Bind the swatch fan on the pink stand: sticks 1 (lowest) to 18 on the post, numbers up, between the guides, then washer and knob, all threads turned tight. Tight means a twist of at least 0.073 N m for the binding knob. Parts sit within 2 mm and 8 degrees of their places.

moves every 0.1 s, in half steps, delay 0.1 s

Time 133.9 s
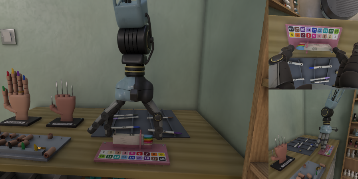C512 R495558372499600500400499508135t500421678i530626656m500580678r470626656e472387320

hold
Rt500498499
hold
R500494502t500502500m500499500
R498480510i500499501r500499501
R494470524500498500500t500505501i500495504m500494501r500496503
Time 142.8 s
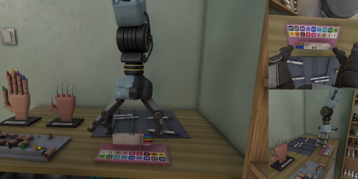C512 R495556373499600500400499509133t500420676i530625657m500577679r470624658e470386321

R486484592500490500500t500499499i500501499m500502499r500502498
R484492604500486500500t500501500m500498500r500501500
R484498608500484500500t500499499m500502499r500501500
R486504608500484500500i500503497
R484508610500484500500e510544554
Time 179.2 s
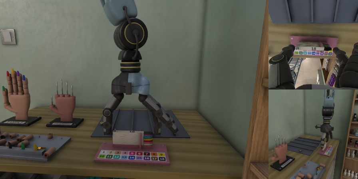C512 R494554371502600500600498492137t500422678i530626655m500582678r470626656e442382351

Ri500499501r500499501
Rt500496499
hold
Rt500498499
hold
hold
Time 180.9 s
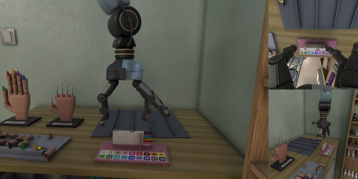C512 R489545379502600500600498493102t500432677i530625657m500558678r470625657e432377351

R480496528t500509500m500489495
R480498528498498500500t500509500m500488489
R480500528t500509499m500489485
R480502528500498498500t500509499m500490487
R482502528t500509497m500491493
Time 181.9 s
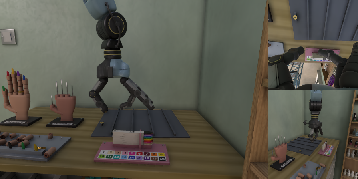C512 R479545393504600500600496496040t500461663i530625657m500524660r470625657e423379359

R482506528t500507499
R482506526500498500500t500506500
R482508526500496500500t500505500
R480510528t500506500
R480510526500498498500
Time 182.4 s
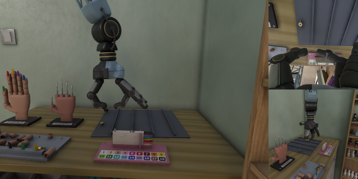C512 R474547400505600499600495498024t500472658i530625657m500520660r470625657e419381363

R482510526t500505500
R482510526t500500499i500499501m500498499r500499501
R482512526500498500500t500502499i500494505m500495498r500494505
R482514524t500502500i500499500m500501500r500500499
R482516524500498500500i500501499m500502501r500502499
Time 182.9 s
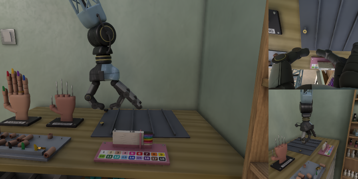C512 R470550407506600499600494499018t500476657i530623658m500518659r470623658e415384368

R482516524502498498500
R484516524
R484518524
R484522522500498500500
R486524520
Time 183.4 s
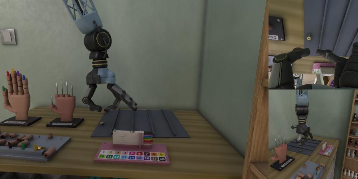C512 R465554413507600500600493501017t500478658i530625657m500519660r470625657e413388372

R488522516
R490522514
R492520510
R496516506
R498510502
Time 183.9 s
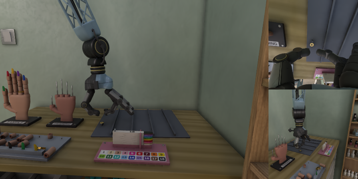C512 R462560418507600500600493502017t500478658i530625657m500519660r470625657e412393377

R500506500
R500504500
hold
hold
hold
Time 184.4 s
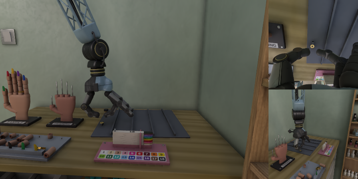C512 R462562418507600500600493502017t500478658i530625657m500519660r470625657e412394378

hold
R500508500
R500518502
R500524502
R500524502
R500520500
R500516500
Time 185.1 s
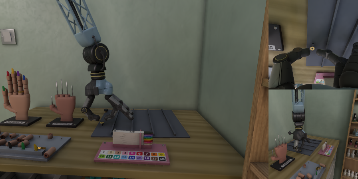C512 R462566418507600500600493502017t500478658i530625657m500519660r470625657e414397380

R500510500
R500506500
hold
hold
hold
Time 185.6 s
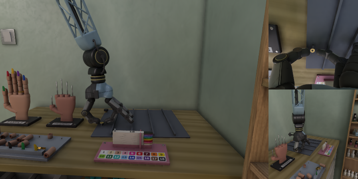C512 R462569418507600500600493502017t500478658i530625657m500519660r470625657e415398381

Rt500503500m500496500
Rt500505500m500495500
Rm500495500
Rt500504500m500495500
Rt500503500m500495500
Rt500503500m500495500
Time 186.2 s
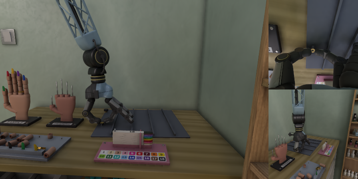C512 R462569418507600500600493502006t500483658i530625657m500513660r470625657e415398381

Rt500499500m500499500
R498500500500502500500t500501499i500497503m500497498r500496503
Ri500493506m500497497r500493506
Rt500503499i500493506m500496498r500492506
Ri500492506r500493506
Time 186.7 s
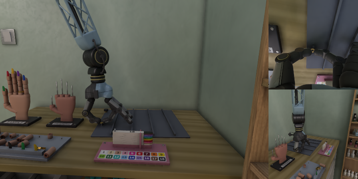C512 R462569418507600500600493501004t500484658i530620661m500511660r470620661e415398381

Ri500492506r500493505
Ri500493505r500493505
R502492498i500493504r500492505
R504474494r500493504
R508454482500496500500i500496503r500495503
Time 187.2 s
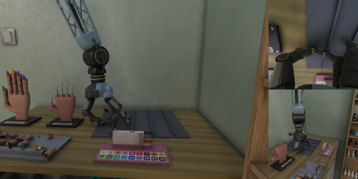C512 R462567418507600500600493501004t500484658i530609669m500511660r470609669e414398380

R514442466500492500500
R522442446500484502500
R530450430500474502500
R536460418498466504500i500501499
R538470414498460504500
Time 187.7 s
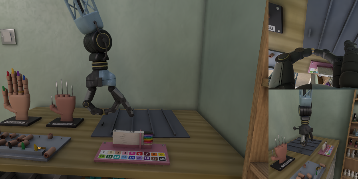C512 R467554406506600501599494515004t500484658i530606671m500511660r470605671e418386369

R538478414498458504500
R540484412498458504500i500499500
R538490414498462504500
R536498418498464504500
R530504430498472504500
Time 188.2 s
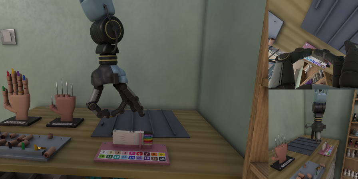C512 R478550381502600501585497552004t500484658i530606671m500511660r470605671e436377348

R524510446498484502500
R516512464498492500500
R508514482
R502510492500500500500
R500506498
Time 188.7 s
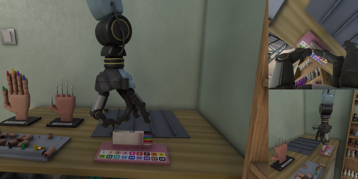C512 R482552373501600501580499559004t500484658i530606670m500511660r470605671e442377344

hold
hold
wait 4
R500502502
R498504502
R498508502
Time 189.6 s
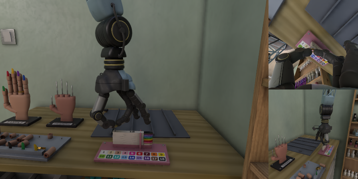C512 R482553373501600501581498559004t500484658i530606670m500511660r470605671e442378344

R498512500
R500514500
R500514500
R500510500
R500508500
